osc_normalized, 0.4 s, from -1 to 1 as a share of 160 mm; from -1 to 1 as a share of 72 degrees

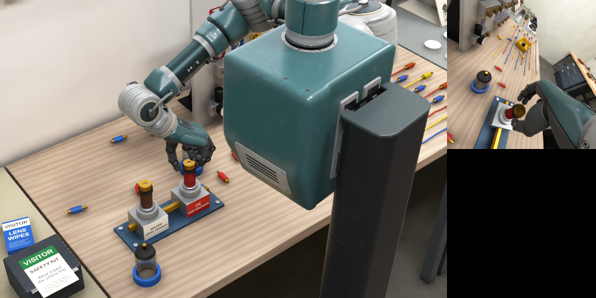R 409 -76 138, -1 0 -100, -33 -94 0, 39, tips 15 20 124, 23 74 125, 6 74 125, -10 41 66, -21 39 60. Base. Camera -480 708 1136, 55 -55 -63, -71 -71 1

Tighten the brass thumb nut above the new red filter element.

[-0.012, 0.005, 0.002, 0.001, -0.002, 0.317, 0.18, 0.000, 0.000, 0.000, 0.000, 0.000, 0.000, 0.000, 0.000, 0.000, 0.000, 0.000, 0.000, 0.000, 0.000, 0.000, 0.000, 0.000, 0.000]
